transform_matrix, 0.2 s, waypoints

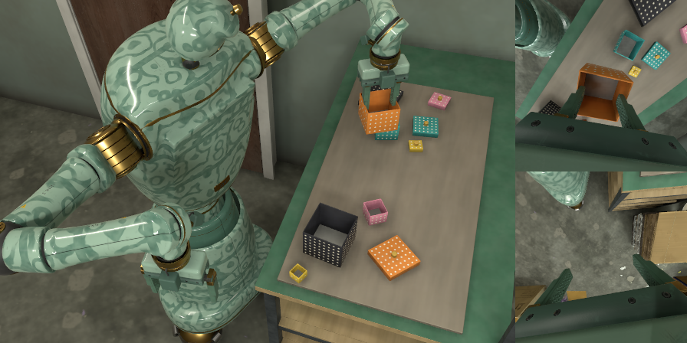R 418 -339 190, 0 0 -100, 87 50 0, 110. L 424 328 220, 2 0 -100, 65 76 1, 57. Camera 927 -596 1121, -48 46 -74, 74 67 -7
right matrix: -0.500 0.866 -0.003 0.418 0.866 0.500 0.004 -0.339 0.005 -0.001 -1.000 0.190; gripper: 0.110
left matrix: -0.758 0.652 0.019 0.424 0.653 0.758 0.001 0.328 -0.014 0.014 -1.000 0.220; gripper: 0.057

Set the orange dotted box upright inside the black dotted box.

right matrix: -0.500 0.866 -0.003 0.419 0.866 0.500 0.003 -0.339 0.004 -0.001 -1.000 0.190
left matrix: -0.756 0.655 0.012 0.422 0.655 0.756 0.004 0.329 -0.006 0.011 -1.000 0.220; gripper: 0.061
